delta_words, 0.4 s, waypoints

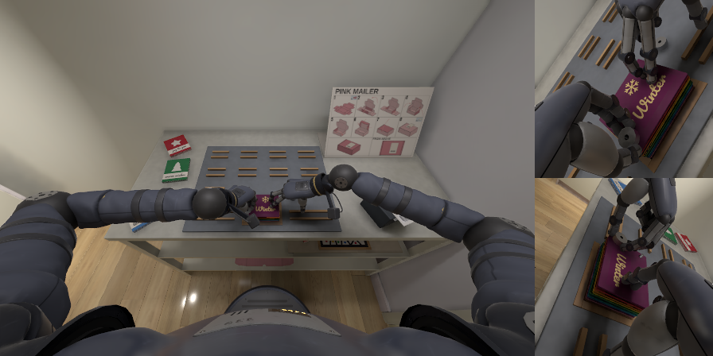R 71 555 306, -15 99 3, -97 -15 17, 96, tips 16 -9 124, 24 102 126, 6 102 125, -10 40 66, -21 39 59. L -68 546 286, -1 100 0, -47 0 -88, 17, tips 18 -30 124, 23 -63 125, 6 -62 125, -10 -41 57, -21 -41 52. Base. Head 0 52. Camera 615, 0 79 61, 100 0 0

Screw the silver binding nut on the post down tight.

R right 1 down 1 tipright 1 open 1t500500500i500500500m500499501r500500500l500500500 L right 1 cw 9 close 14t498479493i499510497m500510496r499499499l500499499 B500500500 E500499
